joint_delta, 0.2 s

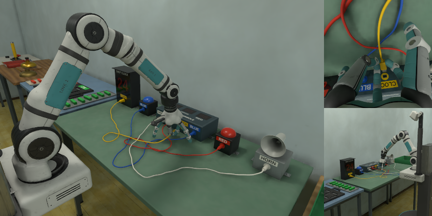R joints 7 27 106 6 36 -37, 626 -50 35, 21 4 -98, 88 44 20, 7, tips 0 -1 143, 89 -29 145, 18 17 145, -8 5 146, -89 -29 145. Torso joints 562. Base. Camera -67 -647 582, 65 64 -41, 70 -71 2

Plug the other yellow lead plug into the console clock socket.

R500504496500500499499t500515488i500500500m487490492r514486487l500500500
